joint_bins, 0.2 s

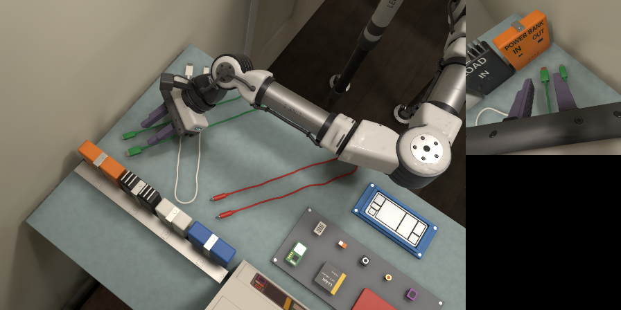R joints -3 89 93 100 139 63 -71, 722 -494 69, 60 -51 -62, -65 -76 1, 30. Torso joints 601. Camera 997 -216 944, -33 -11 -94, -45 89 5

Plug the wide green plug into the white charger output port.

129 127 129 126 129 127 129 71 128
